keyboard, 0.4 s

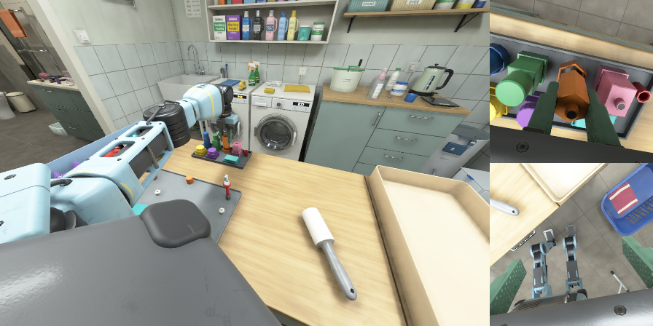R 327 128 -44, 0 100 0, 68 0 -73, 110. L -91 394 686, 0 100 0, 94 0 -35, 29. Base. Head 47 38. Camera 471, 0 62 79, 100 0 0

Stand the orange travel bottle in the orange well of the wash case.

L> f8 x6
